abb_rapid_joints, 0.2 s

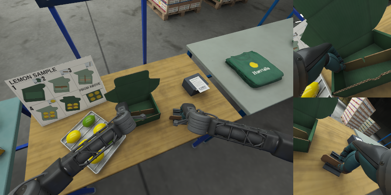R joints 9 65 -37 128 13 -80 83, 441 -326 70, 5 -4 -100, 88 -47 6, 15, tips 15 33 124, 24 62 125, 6 63 125, -10 40 66. L joints 53 14 -78 87 12 -73 80, 577 -46 57, 13 -8 -99, -99 -4 -13, 0, tips 15 -41 124, 17 -53 126, 6 -45 62, -10 -43 55. Torso joints 376. Camera 225 -26 728, 51 -20 -83, -37 -93 0
T_ROB_R: MoveAbsJ [9.1,64.8,-37.4,128.3,13.4,-79.9,82.6], vmax, fine, tool0;
T_ROB_R: g_MoveTo 14.6;
T_ROB_R: Set_thumb [15.2,32.9,123.9];
T_ROB_R: Set_index [23.6,62.1,125.3];
T_ROB_R: Set_middle [6.0,62.8,124.8];
T_ROB_R: Set_ring [-9.8,40.3,65.8];
T_ROB_L: MoveAbsJ [52.8,14.4,-78.5,87.0,12.0,-72.5,80.2], vmax, fine, tool0;
T_ROB_L: g_MoveTo 0.0;
T_ROB_L: Set_thumb [14.7,-41.1,123.9];
T_ROB_L: Set_index [16.7,-53.0,125.6];
T_ROB_L: Set_middle [6.2,-44.8,62.4];
T_ROB_L: Set_ring [-10.0,-42.8,55.3];
Set_torso [375.9];

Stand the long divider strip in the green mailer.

T_ROB_R: MoveAbsJ [9.5,64.6,-39.5,127.0,12.0,-78.6,83.7], vmax, fine, tool0;
T_ROB_R: g_MoveTo 16.3;
T_ROB_R: Set_thumb [15.4,31.2,124.1];
T_ROB_R: Set_index [23.6,61.9,125.6];
T_ROB_R: Set_middle [6.0,62.8,125.8];
T_ROB_R: Set_ring [-9.8,40.1,66.7];
T_ROB_L: Set_thumb [23.7,-57.1,116.9];
T_ROB_L: Set_index [19.3,-36.7,118.6];
T_ROB_L: Set_middle [6.2,-44.9,62.3];
